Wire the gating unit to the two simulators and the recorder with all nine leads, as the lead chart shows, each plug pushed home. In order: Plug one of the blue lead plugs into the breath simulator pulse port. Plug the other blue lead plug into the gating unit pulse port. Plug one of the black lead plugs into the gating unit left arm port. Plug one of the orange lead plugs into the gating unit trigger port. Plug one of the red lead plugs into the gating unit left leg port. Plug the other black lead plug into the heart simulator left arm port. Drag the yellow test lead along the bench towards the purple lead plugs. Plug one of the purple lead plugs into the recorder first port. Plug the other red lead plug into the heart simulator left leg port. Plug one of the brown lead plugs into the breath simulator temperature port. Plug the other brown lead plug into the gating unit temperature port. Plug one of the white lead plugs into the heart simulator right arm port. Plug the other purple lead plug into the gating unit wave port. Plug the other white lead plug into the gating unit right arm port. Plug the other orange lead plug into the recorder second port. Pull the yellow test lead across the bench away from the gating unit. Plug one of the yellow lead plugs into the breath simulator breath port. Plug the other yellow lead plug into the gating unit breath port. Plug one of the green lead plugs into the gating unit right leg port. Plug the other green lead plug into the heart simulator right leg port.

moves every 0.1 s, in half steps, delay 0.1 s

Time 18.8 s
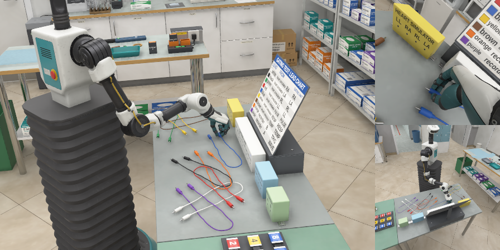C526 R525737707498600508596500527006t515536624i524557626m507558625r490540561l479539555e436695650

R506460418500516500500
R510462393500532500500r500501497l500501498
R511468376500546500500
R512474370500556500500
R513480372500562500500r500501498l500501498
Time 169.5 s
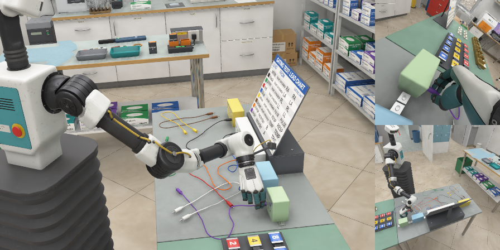C526 R550734561511599501509500400006t515536624i523558625m506555625r490541564l479539558e473675545

Rt504529487r500500497l501500497
R500496500t504530487i496485494m499485492r500500497
R504496502r500500497l500500498
R507496505i497484494r500501497l500500498
R511496506
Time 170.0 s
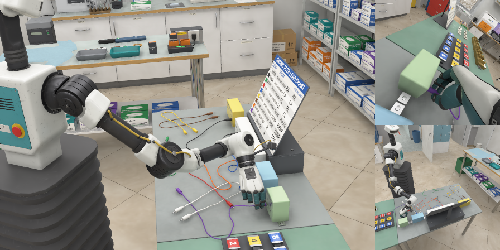C526 R550734561511599501509500400005t514536624i522558625m504555625r490540559l479539554e473674546

R517494507r500501498l500501498
R521494509
R522494510
R523494512t506530486i497483493r499501499l500501499
hold
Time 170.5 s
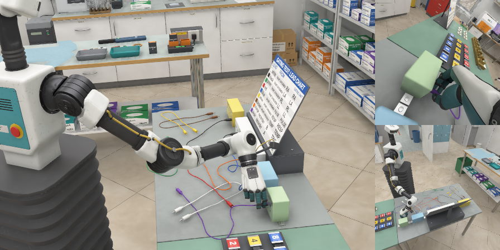C526 R552733562510599500508499400005t512537624i523558626m504555626r490542557l479540552e474673552

R515496511
hold
hold
R505496506502498499500t508529487r500501500l500501500
R497496503500500500500t507520492i499489496m501489494r500500502l500500501
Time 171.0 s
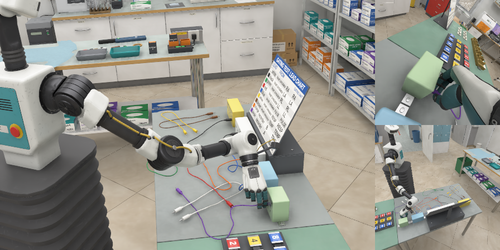C526 R553733562510599500508499400005t510537623i522559626m504556626r490542556l478541551e474673552

R496496501t505502499i501501499m502503498r500499504l501499503
R496492501500500500500t504490500i501509499m501512499r500499506l501498507
R489468502501500502500t503487501i501510500m501513500r500499504l500499504
R474444501500500506500t501488501i501509500m501510501
R462442502499500511500t500495500i500503500m501503500r500500502l500500502
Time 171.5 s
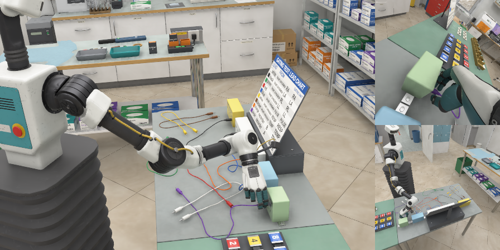C526 R551730562509600500508499400026t515527624i524568625m505568625r490541562l478540557e474673546

R457460500500500518500t500499500r500500502
R470478499500500516500r500500502
R487490501r500500502l501500501
hold
Rr500499501
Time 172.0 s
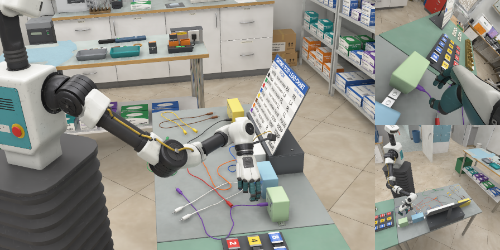C526 R545724562500600500508500400030t515524624i524569625m506569625r490541565l479539559e475671542

Rr500499501l500500501
B501501499
B505504495
B511508490
B518512484
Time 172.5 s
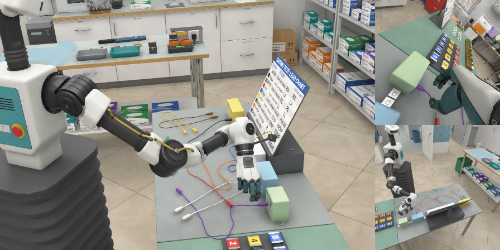C526 R544724562499600500507500400030t515524624i524569625m506569625r490540566l478539560e474671543

B524516479
B528520475
B533523471
B538526466
B542529462
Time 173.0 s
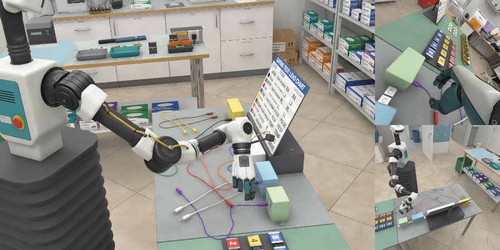C526 R540724564500600500498500400030t515524624i524569625m506569625r490540566l478539560e468671552

B545531459
B548533457
B551534455
B552535454
B552535454
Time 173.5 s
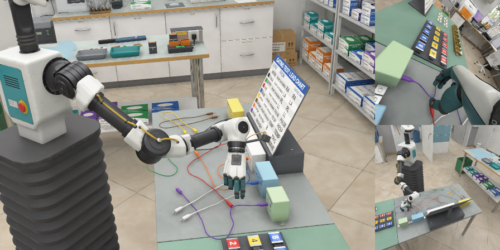C526 R533723567500600500481500402030t515524624i524569625m506569625r490540566l478539560e460671568

B552535453
B553535453
B551534455
B549533457
B546531459
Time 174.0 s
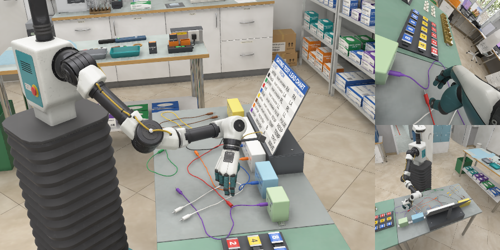C526 R527724573500600500465500406030t515524624i524569625m506569625r490540566l478539560e455671585

R497496500 B542529462
B537526466
B533523470
B529520474
B523516479
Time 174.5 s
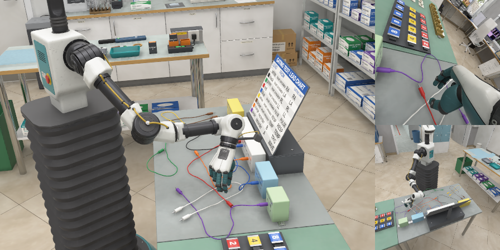C526 R522724577499600500453500412030t515524624i524569625m506569625r490540566l478539560e453671598

B517512484
B511508490
B506504495
hold
hold
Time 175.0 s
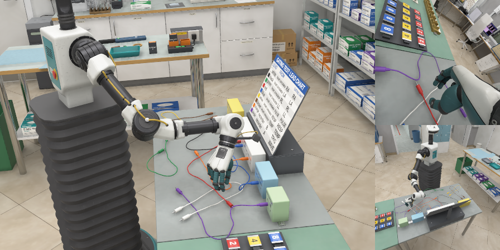C526 R521724578500600500449500414030t515524624i524569625m506569625r490540566l478539560e453671602

hold
hold
R508510491496502495500
R514528477494504490500
R516544476494504490500
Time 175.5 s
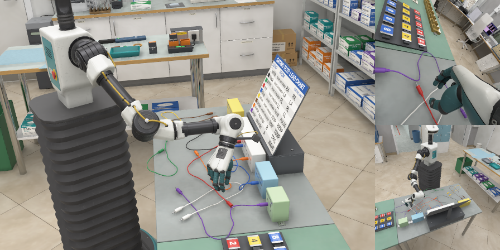C526 R522725577501600499448500415030t515524624i524569625m506569625r490540566l478539560e454672604

R513548481495504491500
R505546490
R500538497497500497500
R498528501
R497520503
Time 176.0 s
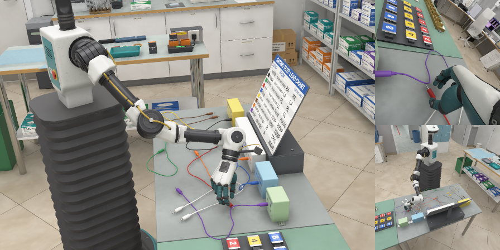C526 R525737573506600496446500416030t515524624i524569625m506569625r490540566l478539560e457674611

R497510503
R496502501
hold
Rm500500501
hold
Rt500504500i500496500m500496500
R497498500m500496500
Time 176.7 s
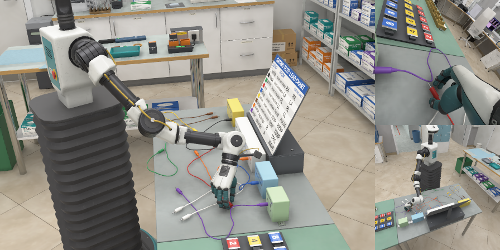C526 R525739573506600496447500416029t515524624i524569625m506568625r490540566l478539560e457674612

R499498498t500504500i500496500m500495500
Rt500504500i500496500m500496500
Rt500504500i500496500m500496500
Rt500504500i500495500m500496500
Rt500504500i500495500m500496501
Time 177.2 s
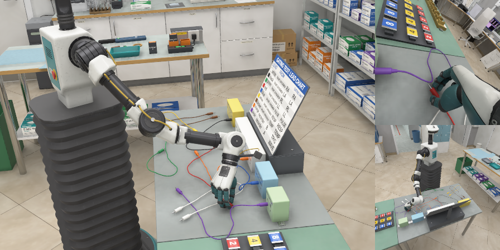C526 R525739572506600496446500416016t515531624i524562625m506561625r490540566l478539560e457674612

Rt500504500i500495500m500496501
Rt500499500i500500499m500496501
Ri500501500m500495500
R497492503i500501500m500495500
R495478504t500502500m500500499
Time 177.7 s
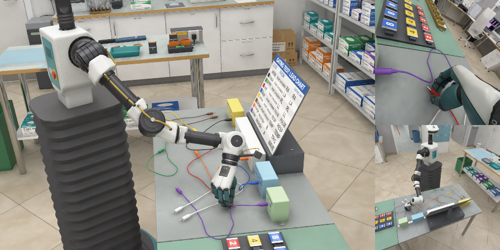C526 R525739572506600496446500416012t515531625i524561625m506555625r490540566l478539560e457674612

R495460507t500512497i499496498m500498498r500500499l500500499
R494446511499496498500t501520493i498492497m499494496r500500497l501500497
R490440522500486500500t502523491i498490496m499489495
R485438534500472500500t502521492r500500497l501501497
R478442548500460500500i499490497m499488494r500500497
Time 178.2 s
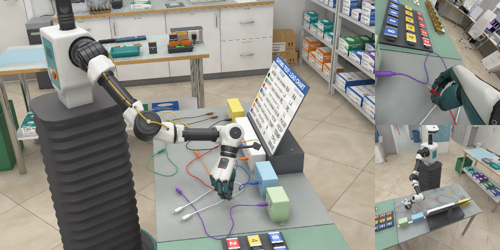C526 R524729576507600496452500412007t515535624i523559625m506556625r490540563l479539557e450673602

R473454561500450500500t502519493r500500497l500500498
R473470566501452502500r500500497l500500498
R474484562501466502500
R481492548501482502500t502520492m501489494r500501497l500501498
R490496528501492502500
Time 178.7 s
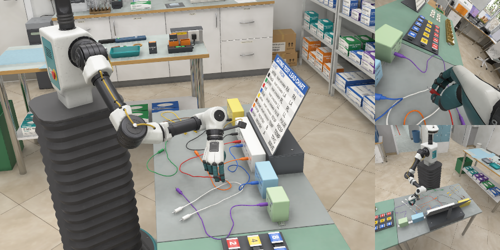C526 R518721590508600498484500401007t515535624i524558625m505555625r490540559l479540554e440673592

hold
R500496503r500501498l500501498
hold
hold
Rr499502499
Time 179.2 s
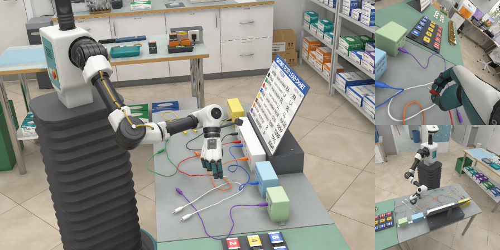C526 R517721592508600499486500401007t515535624i524558625m507555625r490542556l478542551e440673592

R500498503
hold
R501498502
hold
hold
hold
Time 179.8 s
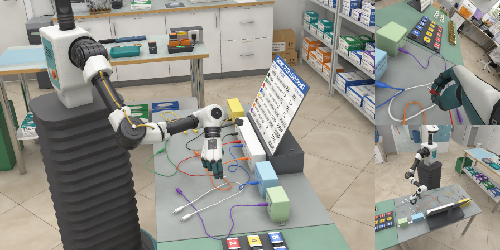C526 R518721592508600499486500401007t515535624i524558625m507555625r489543556l478542551e440673593

B501501500
B504506503
B509515507
B514525511
B519534515
B523542518
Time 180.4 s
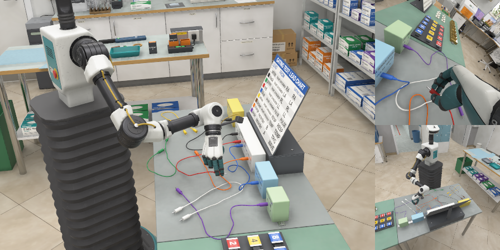C526 R520721604508600500489501401007t515535624i524558625m507555625r489543556l478542551e442674607

B527549521
B530554524
B531556525
Rt502520493i498492497m498488493 B531557525
B532558526
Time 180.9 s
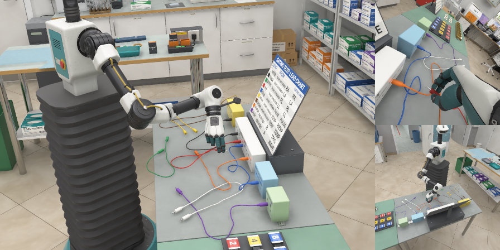C526 R523721649508600500497500400007t515535624i524558625m507555625r489543556l478542551e446673646

B531556525
B529553523
B526547521
R497498497 B523541519
B518533515
